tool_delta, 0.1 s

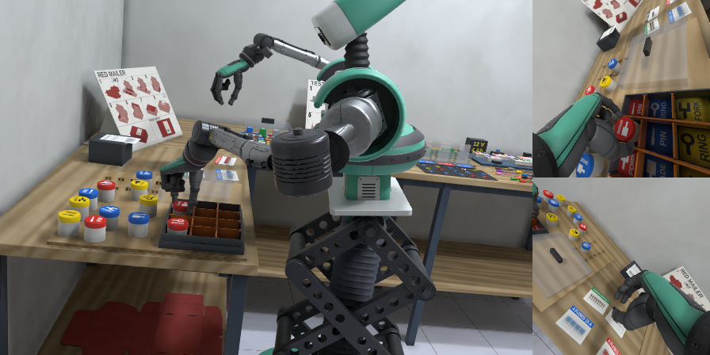R -97 254 1674, -1 100 0, -94 -1 -33, 16, tips 15 31 124, 24 62 125, 6 62 125, -10 40 66, -22 39 59. L -147 437 1190, -1 100 0, 65 1 -76, 35, tips 15 -13 124, 15 -80 125, 6 -45 65, -10 -42 58, -22 -41 52. Camera 1298, 4 28 96, 99 -13 0

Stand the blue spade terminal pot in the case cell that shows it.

R500500500500500500501t500501500i500499500m500499500r500500500l500500500 L500500500500500500502t500502500i500498500m500502507r500501506l501501505
